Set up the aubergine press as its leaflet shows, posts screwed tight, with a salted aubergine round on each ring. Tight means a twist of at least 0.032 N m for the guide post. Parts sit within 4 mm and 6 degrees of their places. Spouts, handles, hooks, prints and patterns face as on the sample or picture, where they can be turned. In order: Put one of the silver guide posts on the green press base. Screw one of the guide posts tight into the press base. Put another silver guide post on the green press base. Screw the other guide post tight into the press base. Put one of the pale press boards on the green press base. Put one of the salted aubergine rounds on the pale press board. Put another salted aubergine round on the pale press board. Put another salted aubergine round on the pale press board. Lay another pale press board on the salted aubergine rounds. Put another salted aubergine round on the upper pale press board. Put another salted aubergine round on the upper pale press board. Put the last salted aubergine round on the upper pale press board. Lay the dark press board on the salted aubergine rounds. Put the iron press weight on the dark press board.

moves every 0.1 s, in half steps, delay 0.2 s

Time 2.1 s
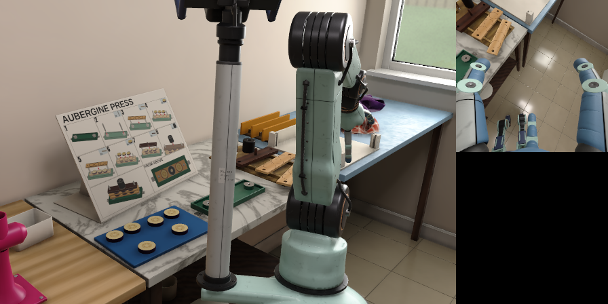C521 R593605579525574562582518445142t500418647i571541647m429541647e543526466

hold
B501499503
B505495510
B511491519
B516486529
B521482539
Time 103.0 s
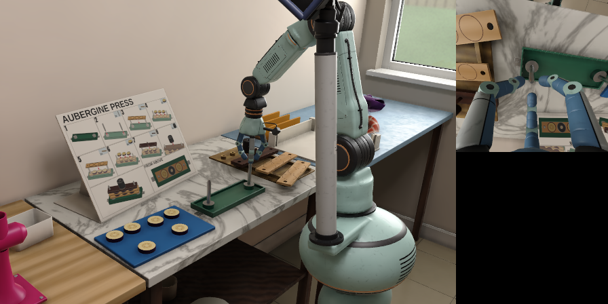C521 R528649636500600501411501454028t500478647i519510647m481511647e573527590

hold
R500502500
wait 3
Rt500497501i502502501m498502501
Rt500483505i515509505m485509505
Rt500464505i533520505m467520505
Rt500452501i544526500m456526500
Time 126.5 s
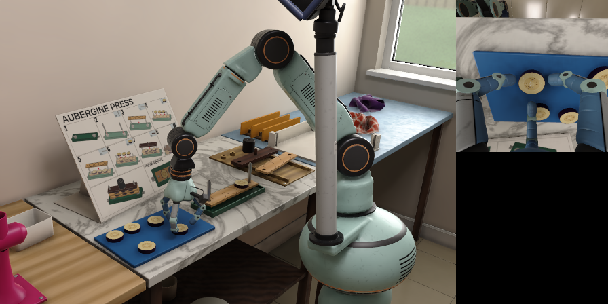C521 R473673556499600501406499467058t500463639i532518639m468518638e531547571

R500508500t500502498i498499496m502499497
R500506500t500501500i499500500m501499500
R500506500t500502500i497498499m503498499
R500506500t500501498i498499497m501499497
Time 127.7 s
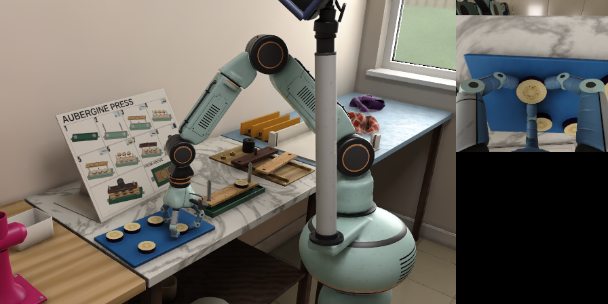C521 R473678556500600500406500467046t500468635i526515634m474515634e528549570

R500480500
R500454500
R505428506i497498498
R509412515500502500500
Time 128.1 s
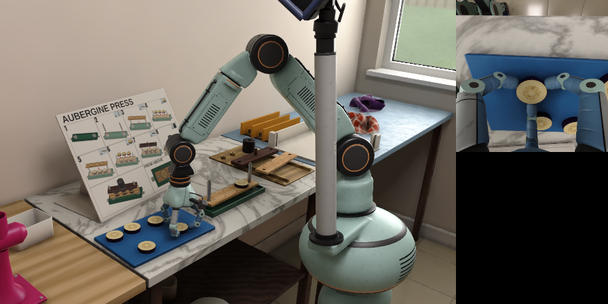C521 R473676556500600500405500467046t500468634i526515634m474515634e529548571

R519412531
R530420548502504499500
R540440565502506499500i498499499
R549460576500506500500
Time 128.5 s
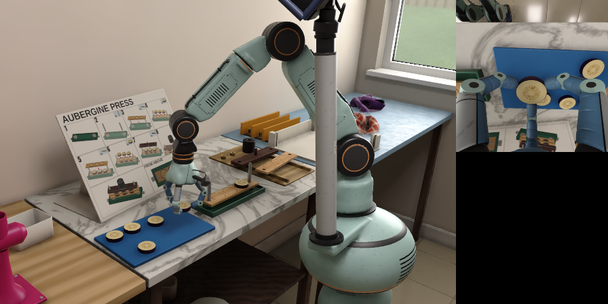C521 R475659560499600500405500468046t500468634i526515633m474515634e541539574

R551480582500506500500
R552494586500506497500
R552498586500506497500
R553500588502506499500
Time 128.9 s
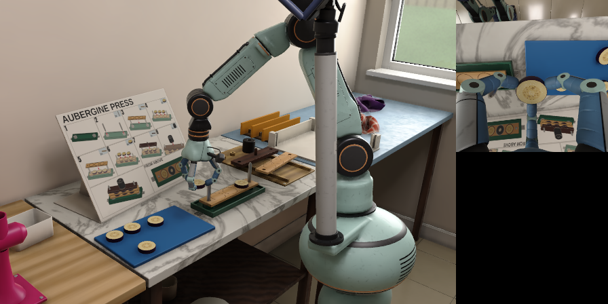C521 R485649576499600500404499473046t500468634i527515633m474515633e554532580

R555504587502506499500
R554506585502508499500
R550516583502508499500
R548532582502506499500
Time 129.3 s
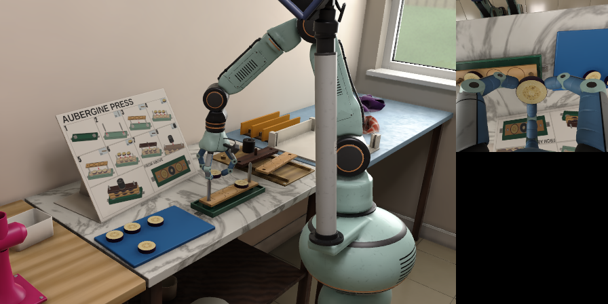C521 R497649595500600500403500477046t500468634i527515633m474515633e563529585

R540554568503504500500m502498498
R529568551503504500500
R517562528m502498499
R507548512
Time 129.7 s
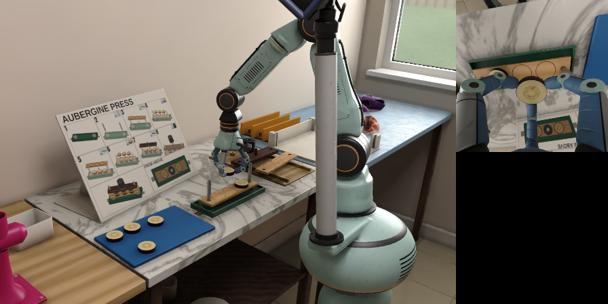C521 R508656612500600500402500482046t500468634i527515633m474515633e564530590

R502524503
R500508500
hold
hold
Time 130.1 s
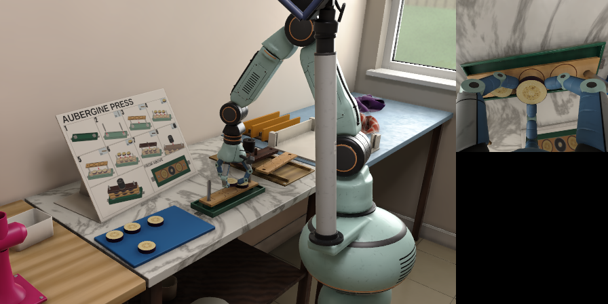C521 R510666616500600501402500483046t500468634i526515633m473515633e557533594

Rt500503499i498498499
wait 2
R499512498
R500526497
R500528500m503499499
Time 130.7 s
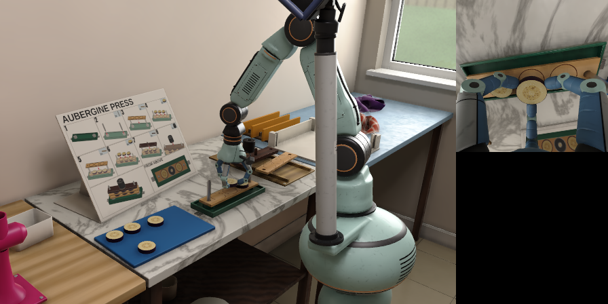C521 R510666616500600501402500483046t500468634i527515633m473515633e557533594

R500522500t500502499i498499500m502499500
R500512500t500501500i499500500m501500500
R502502499t500499501i501501500m499500500
R500494500t500496504i503501501m497501501
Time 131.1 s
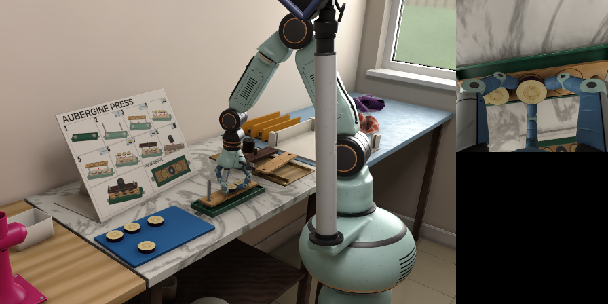C521 R510672616500600501402500483046t500468634i527515633m474515633e553536596

R500490500t500495506i504502503m496502503
Rt500498503i504502504m496502504
Rt500499500m497502503
Rt500498500
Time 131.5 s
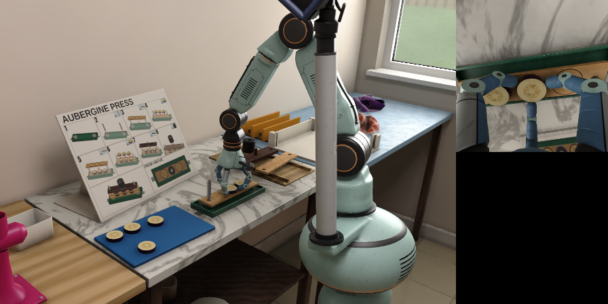C521 R510671616500600501402500483052t500465638i529516635m471516635e554535596

Rt500499499
R500496500t500500499
R500478500
R499456498
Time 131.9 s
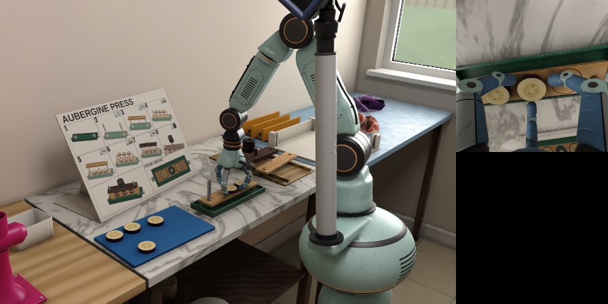C521 R510671616500600501402500483057t500463639i532518638m468518637e554535595

R498430497500500503500
R494412492501500504500t500499501i500501501m500501501
R482406481503498513500
R471414472506498521500
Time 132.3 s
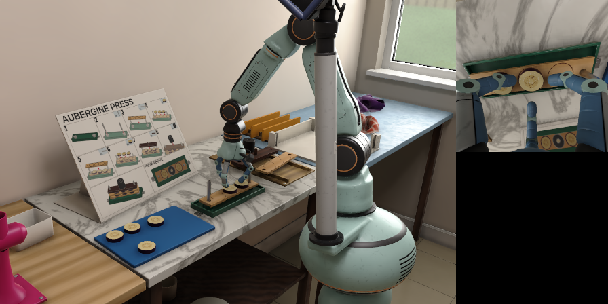C521 R510662616499600501402499483057t500464638i532518638m468518637e561531592

R461444462508496527500
R449474454510496533500
R439494444510496533500
R431500437508494529500
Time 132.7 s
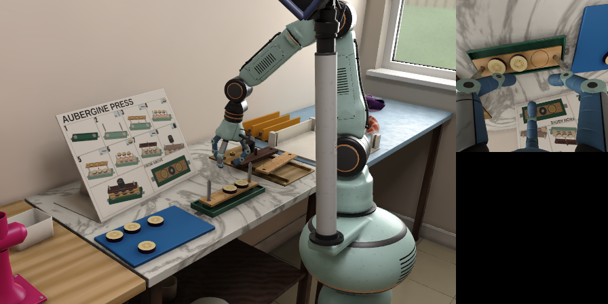C521 R504644610485599505403486480058t500463639i532519639m468519638e576526584

R424502432503492523500
R422502429499492516500
R419502429496492508500
R419502429494492505500
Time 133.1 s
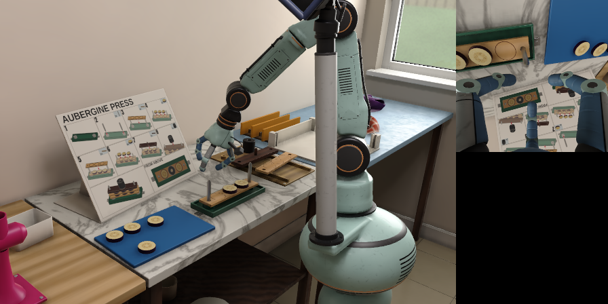C521 R488643596464593510409467475058t500463639i532519639m468519638e575526583

R420502430494492502500
R422504432494492499500
R424516435494492499500
R431534440494492499500
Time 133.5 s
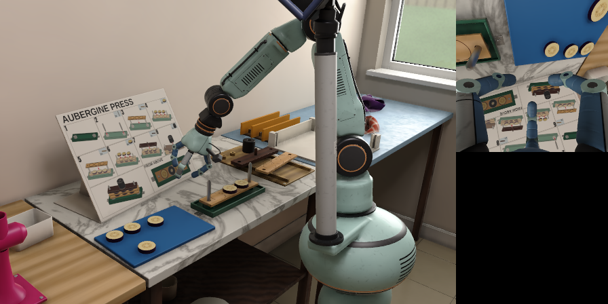C521 R470643581460591505412463471058t500463639i532519639m468519638e562529581

R451564457
R472584477
R487576490498498501500
R498552497
